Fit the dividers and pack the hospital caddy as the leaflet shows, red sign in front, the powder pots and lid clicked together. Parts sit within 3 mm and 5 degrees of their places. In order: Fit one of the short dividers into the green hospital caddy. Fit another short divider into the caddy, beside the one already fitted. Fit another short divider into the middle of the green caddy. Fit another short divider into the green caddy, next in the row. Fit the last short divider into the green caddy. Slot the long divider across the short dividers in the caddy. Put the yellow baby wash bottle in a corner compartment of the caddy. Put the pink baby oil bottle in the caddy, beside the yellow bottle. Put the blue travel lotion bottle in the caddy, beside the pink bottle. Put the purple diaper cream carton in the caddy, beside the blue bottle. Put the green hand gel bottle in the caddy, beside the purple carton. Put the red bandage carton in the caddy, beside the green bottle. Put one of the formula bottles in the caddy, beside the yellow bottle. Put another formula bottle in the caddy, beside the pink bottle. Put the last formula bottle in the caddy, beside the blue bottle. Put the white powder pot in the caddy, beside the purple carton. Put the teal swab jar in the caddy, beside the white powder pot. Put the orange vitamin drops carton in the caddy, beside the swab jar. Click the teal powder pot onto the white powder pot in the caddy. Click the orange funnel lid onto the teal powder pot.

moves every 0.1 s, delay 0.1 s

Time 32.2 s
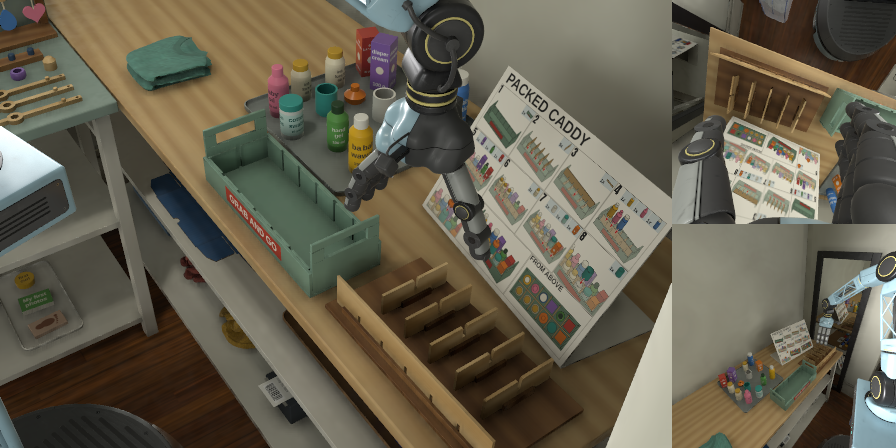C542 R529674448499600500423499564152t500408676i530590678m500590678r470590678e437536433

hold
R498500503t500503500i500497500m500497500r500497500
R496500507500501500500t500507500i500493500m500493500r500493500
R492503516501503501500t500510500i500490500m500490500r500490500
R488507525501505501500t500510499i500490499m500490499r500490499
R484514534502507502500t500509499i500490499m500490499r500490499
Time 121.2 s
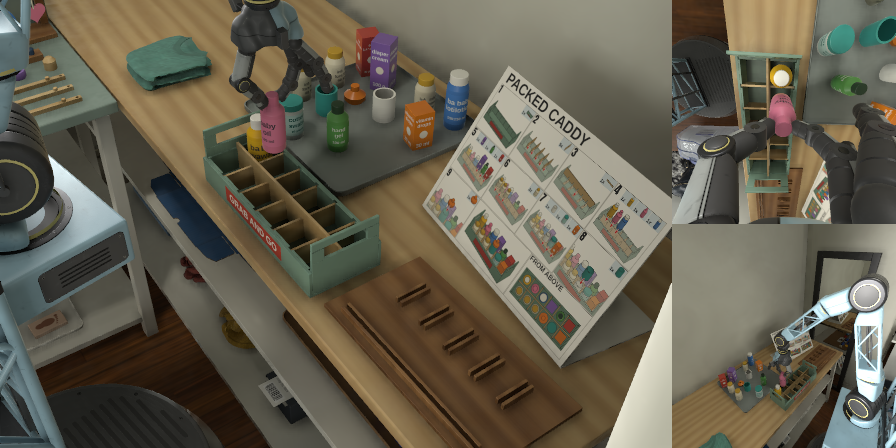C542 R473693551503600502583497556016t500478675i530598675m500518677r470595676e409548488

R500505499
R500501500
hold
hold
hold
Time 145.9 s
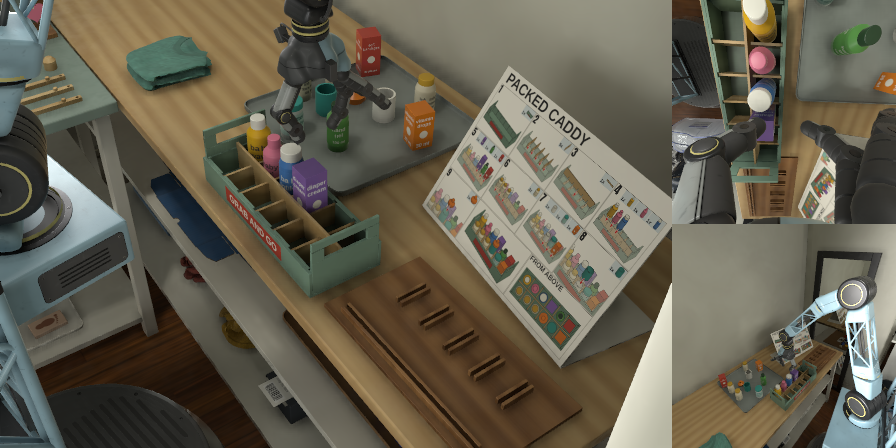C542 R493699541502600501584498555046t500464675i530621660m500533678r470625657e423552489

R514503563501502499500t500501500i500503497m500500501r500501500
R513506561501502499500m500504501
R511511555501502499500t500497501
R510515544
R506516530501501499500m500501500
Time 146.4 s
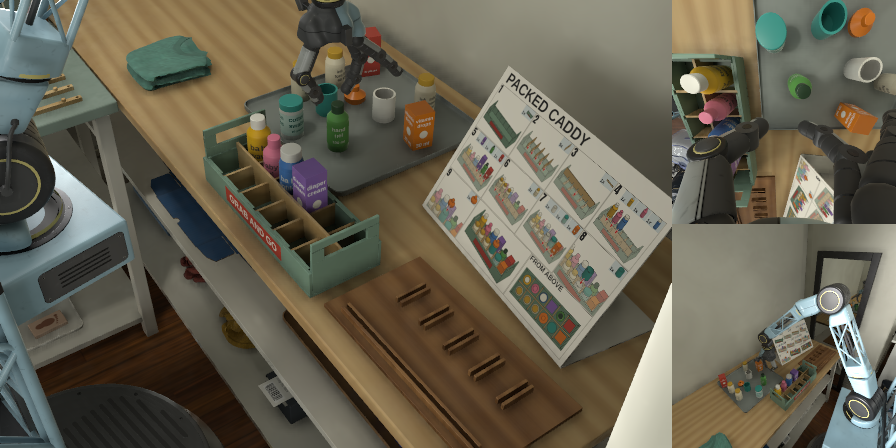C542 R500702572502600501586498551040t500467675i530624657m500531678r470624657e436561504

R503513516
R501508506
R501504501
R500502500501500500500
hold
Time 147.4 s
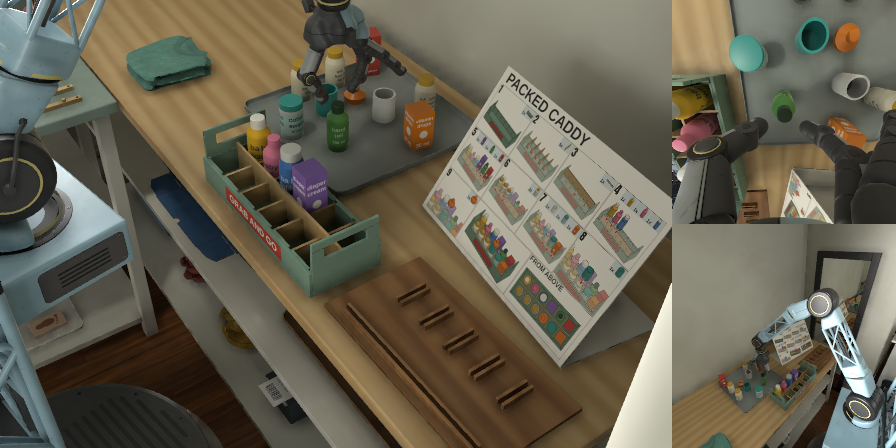C542 R502708581503600502586497551042t500466675i530625657m500532678r470625657e441566510

R500516502t500501500m500499500
R499517501t500504500m500495500
R500515501
R499512500t500504500m500495500
R500509500t500504500m500495500
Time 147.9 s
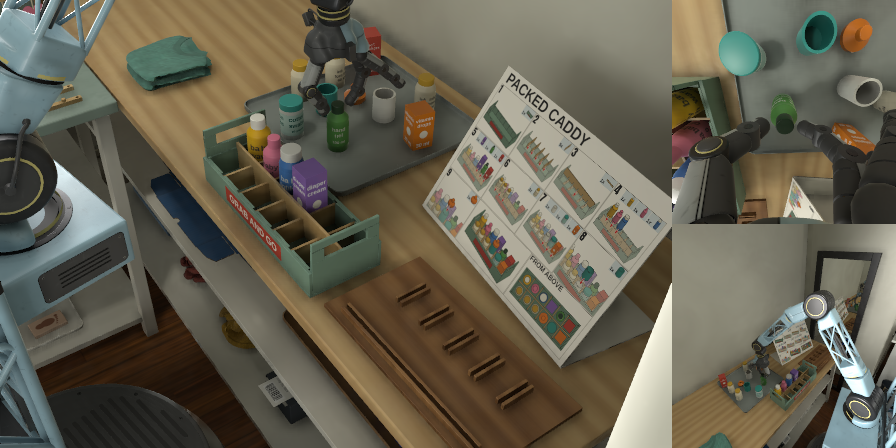C542 R502716582503600502586497550035t500469675i530625657m500528678r470625657e445569513

R500505500t500504500m500496500
Rt500504500m500496500
Rt500504500m500496500
Rt500504500m500495500
Rt500504500m500495500
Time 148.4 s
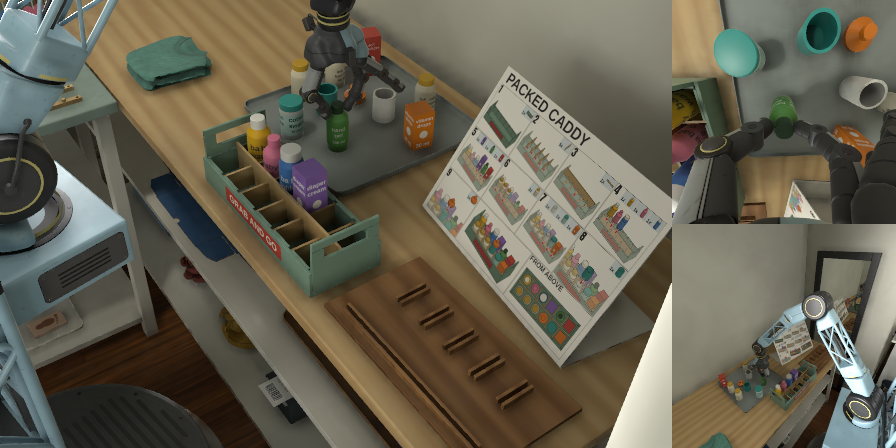C542 R502718582503600502586497550024t500474675i530625657m500522678r470625657e446570514

Rt500499500m500499500
R500497500t500508497i500496503m500485494r500496503
R500493499t500517493i500493506m500472487r500493506
R500485494t500524490i500493506m500465482r500493506
R499476487i500492506r500492506
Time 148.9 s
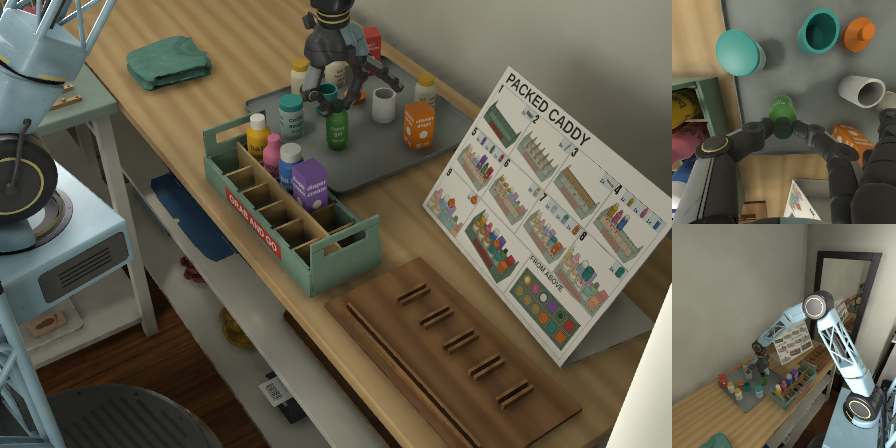C542 R502716581503600502586497550019t500476675i530620661m500519677r470620660e445569514

R499466479t500523490i500492506m500466483r500492506
R499457471500499500500i500492506r500492506
R499451466i500492505r500492505
R499448464i500492505r500492505
R498450462499499501500i500492505r500492505
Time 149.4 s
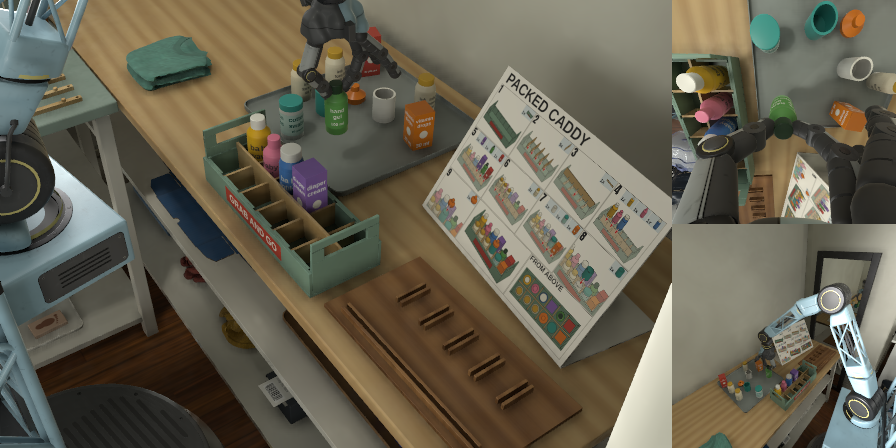C542 R501697569504600503586496551019t500477675i530608669m500519677r470608669e435560502

R498452459i500492505r500492505
R498461453499499501500i500492504r500492504
R498474445499499501500
R497487439499498501500r500495502
R497495436i500497501r500496502
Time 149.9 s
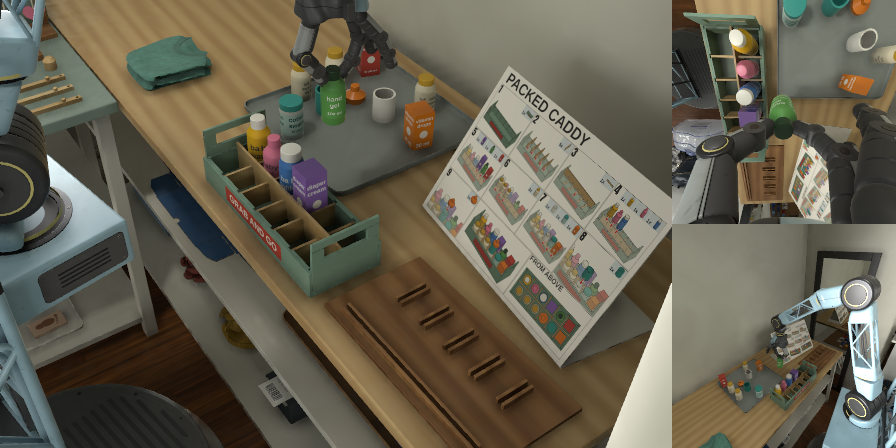C542 R500678545503600502585496553018t500477675i530597675m500519677r470597675e417550487

R497500436499498500500
R497504437
R498516447499499500500
R498534463
R499546480499499501500
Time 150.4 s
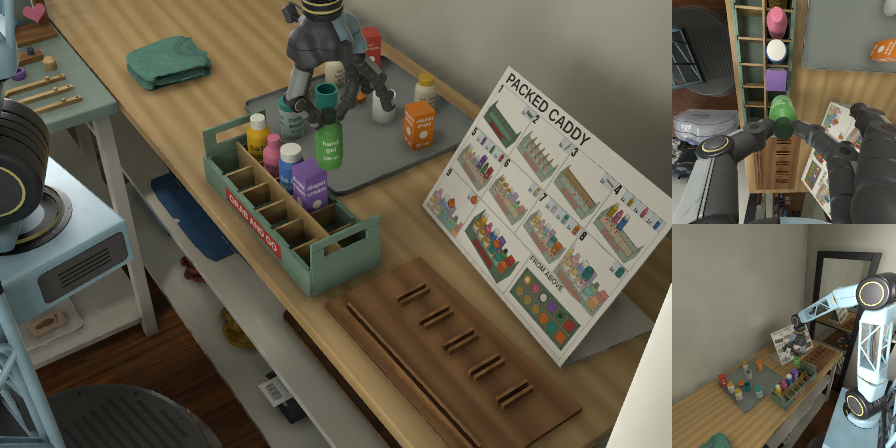C542 R498681516503600503583496556018t500477675i530595676m500519677r470594677e406547479

R500544493
R500533498
R499521500
R500511500
R500504500
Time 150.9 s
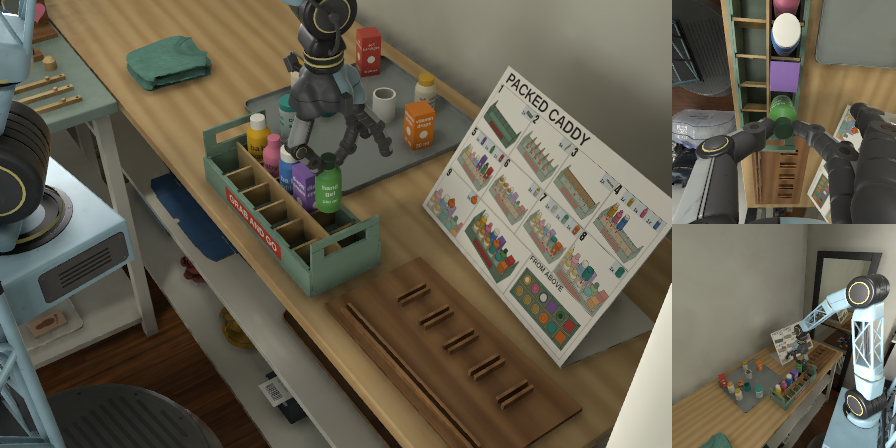C542 R498699512502600502583497556018t500477675i530595676m500519677r470594677e418549480

hold
hold
hold
R500500500
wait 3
R500504500e503500496
R500509500501500499500
R500516500
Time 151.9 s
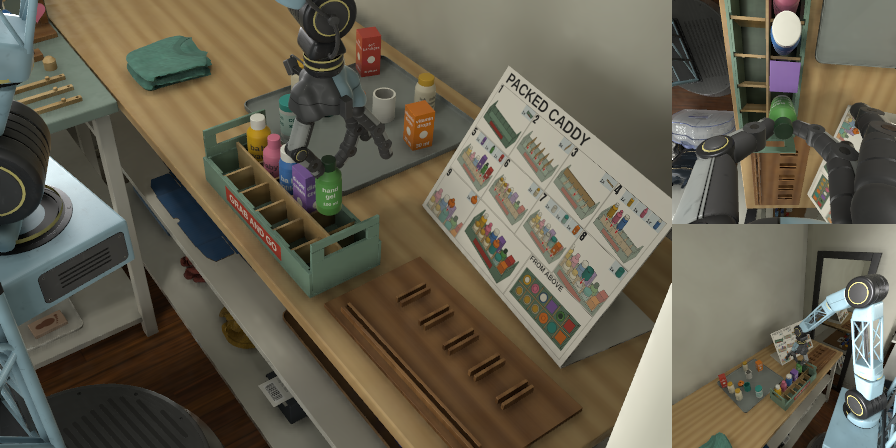C542 R498700512503600502583497556018t500477675i530595676m500519677r470594677e419550480

R499522500
R499526500
R500527500
R500523500
R499517500
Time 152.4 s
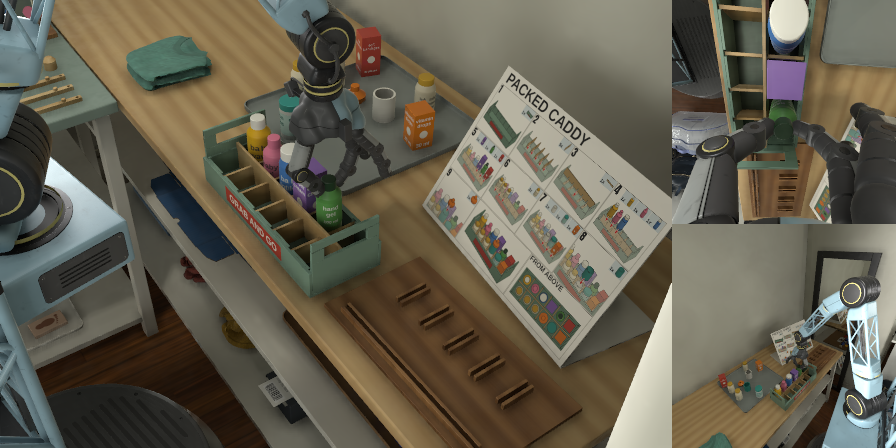C542 R498711512503600502583496556018t500477675i530595676m500519677r470594677e428553481

R499511500
R500507500
R500505500
Rt500517493m500474488
R500501500t500506498m500491497
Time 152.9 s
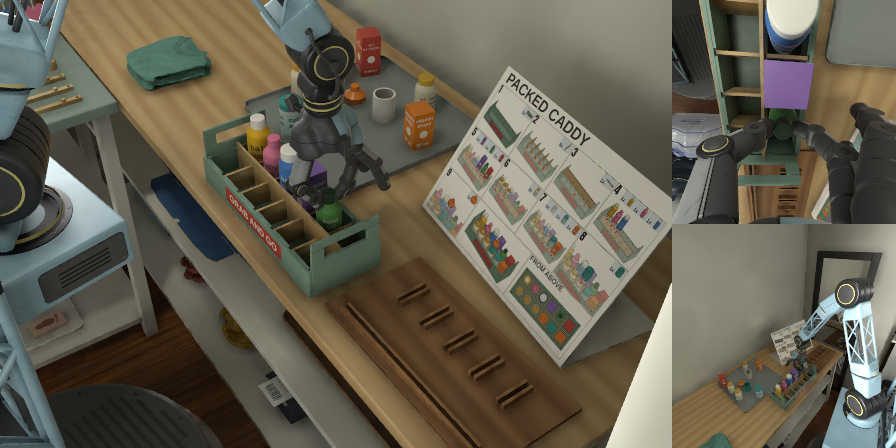C542 R498717512503600502583496556018t500477675i530595676m500519677r470594677e432555482

Rt500499500m500500501
Rm500501500
Rt500499500
Rt500499500m500500499
Rt500497500m500502499
Rt500496500m500503500
Rt500496500m500504500
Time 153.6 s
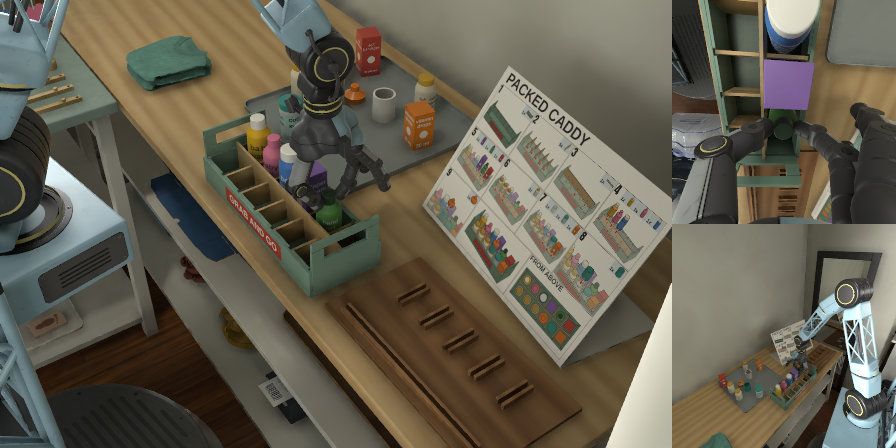C542 R498718512503600503583496556024t500474675i530595676m500522677r470594677e433555482

Rt500498500i500508496m500504500r500509496
Ri500516491m500503500r500517491
Rt500500501i500517491r500521487
Rt500499501i500516490m500501501r500520486
Ri500514490m500501501r500514489
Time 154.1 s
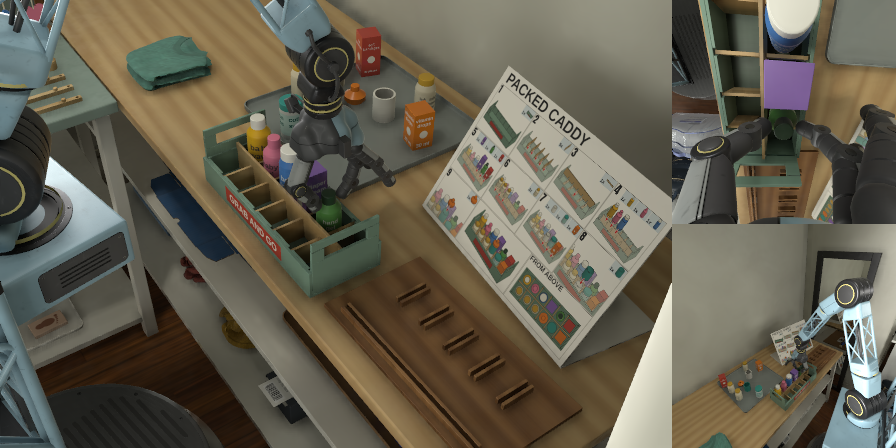C542 R498718512503600503583496556032t500471675i530608669m500527677r470608669e433555482

Ri500511491r500509493
Rr500505496
Ri500504496
Rr500501499
R500497500
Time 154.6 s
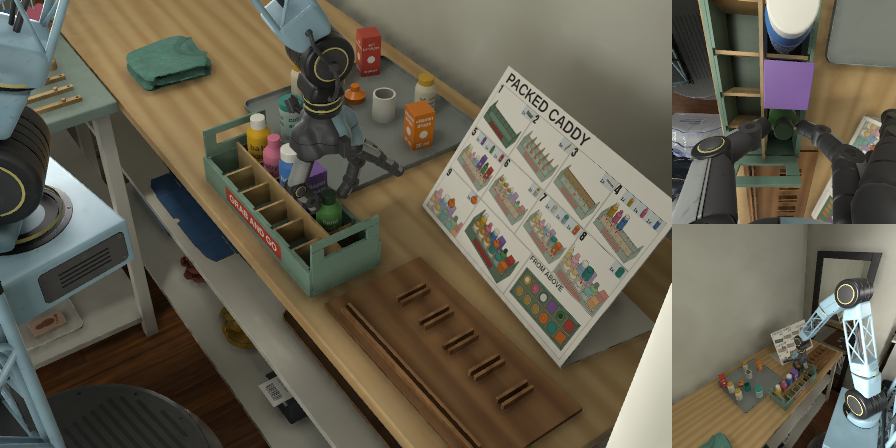C542 R498718512503600503583496556034t500470676i530623658m500528678r470624657e433555482

R500491500
R500482503t500497500i500501500m500503500
R501472507500501500500t500493500m500507500
R503467520500502500500t500490500m500510500
R505469537500503500500t500489500m500511500
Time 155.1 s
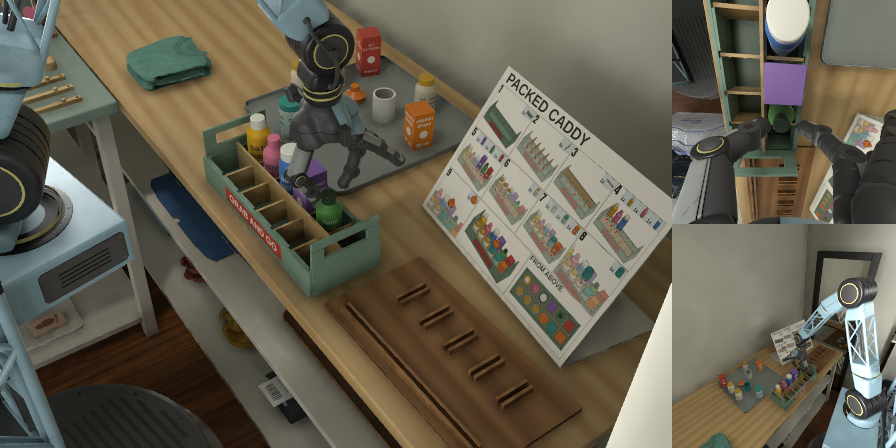C542 R498711514504600503583496556039t500468676i530626656m500530678r470624657e427553481

R508478553500503501500
R509489562500503501500
R510497566500504501500
R510500568500504500500
R510501568500504500500
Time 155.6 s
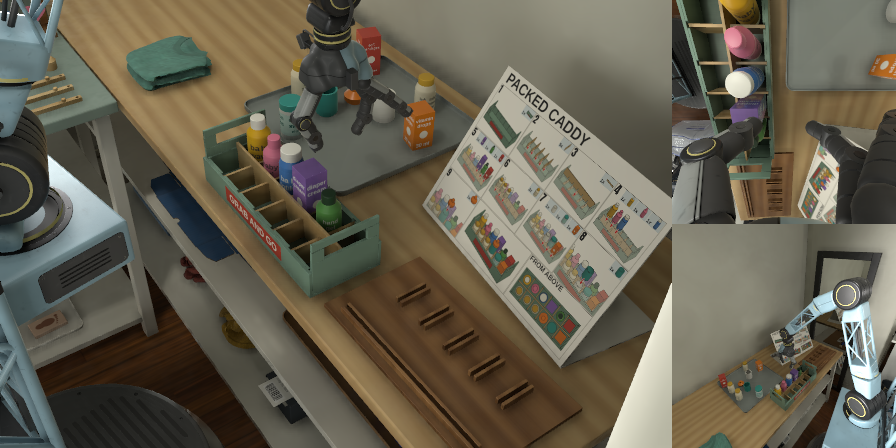C542 R502701539503600502586497551059t500458676i530625657m500541678r470624657e428554490

R510501568501504500500
R509500568501504500500
R509500568501504499500
R509500568501504499500
R509500567501504500500e518523535
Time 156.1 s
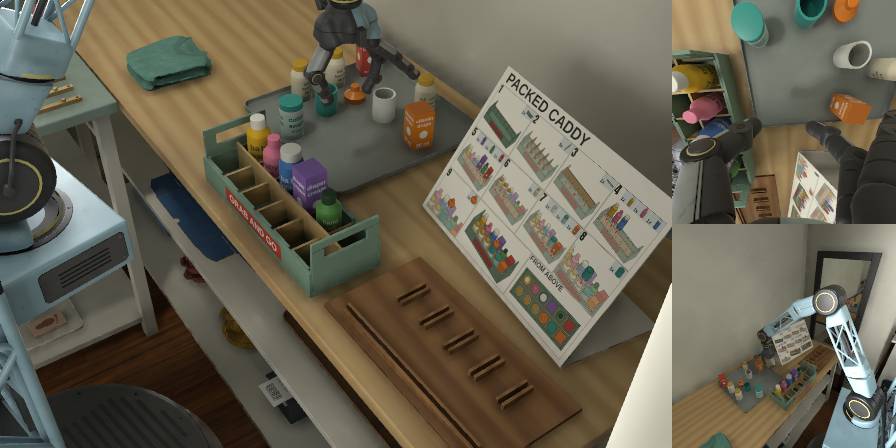C542 R507702573502600501590497544060t500457676i530625657m500541678r470624657e438563507

R510500567501504500500e518526536
R510500567501504500500e516528538
R509500568501504499500e513531540
R509500568500504499500
R509500568500504499500
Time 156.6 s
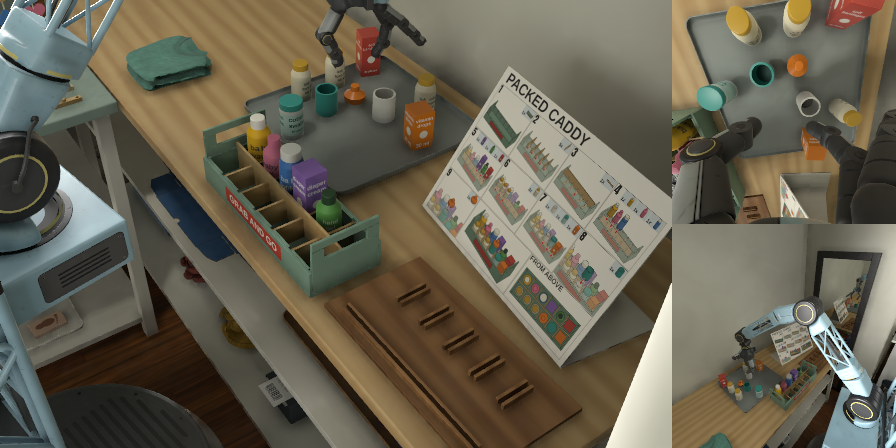C542 R512702607502600501593498537060t500457676i530625657m500541678r470624657e447577527

R510500568501504500500
R509501566501503500500
R509501561501503499500
R508504556501503499500
R506511546501503499500
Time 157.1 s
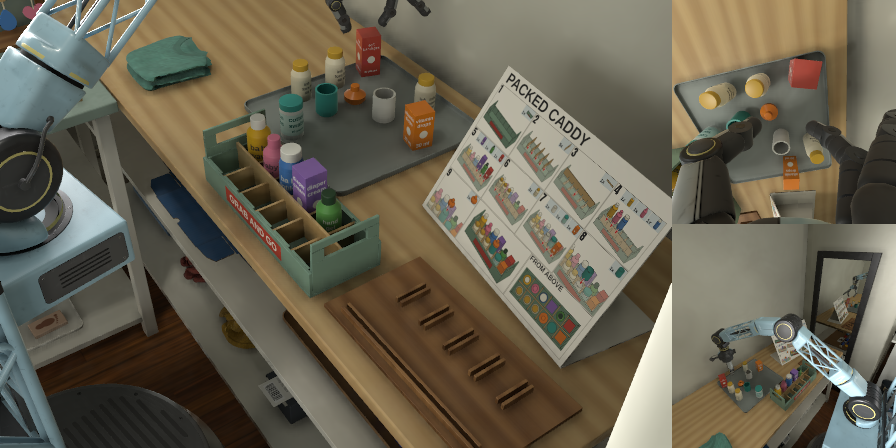C542 R517702640501600500595499531060t500457676i530625657m500541678r470624657e452599549

R505518535
R503518520501501499500
R502513509
R502506501
R501503500
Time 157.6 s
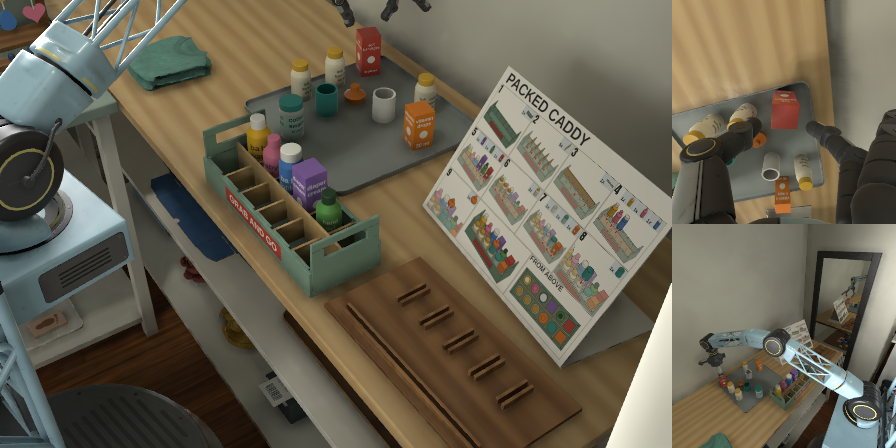C542 R519708655502600500596498528060t500457676i530625657m500541678r470624657e453617561

hold
hold
hold
R501503499
R501507499
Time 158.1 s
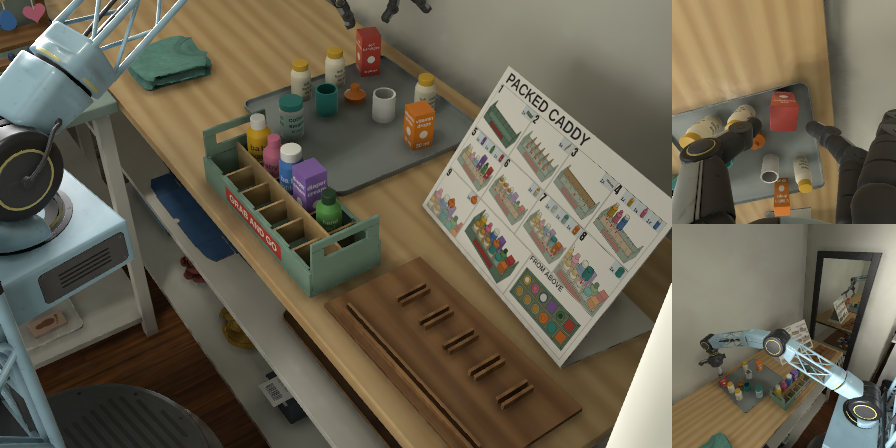C542 R519709655502600501596497528060t500457676i530625657m500541678r470624657e453617561

R501512498
R501515499t500502500m500498500
R501516499t500505500m500494500
R500515499
R500512500t500505500m500494500
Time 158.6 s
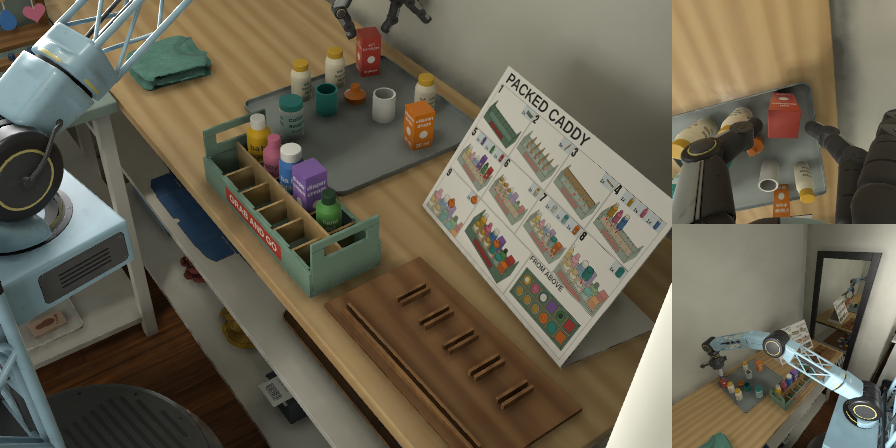C542 R520716655502600501596498528055t500460676i530625657m500538678r470624657e454619561

R500508500t500505500m500494500
R500505500t500505500m500494500
Rt500505500m500494500
Rt500505500m500494500
Rt500505499m500492498
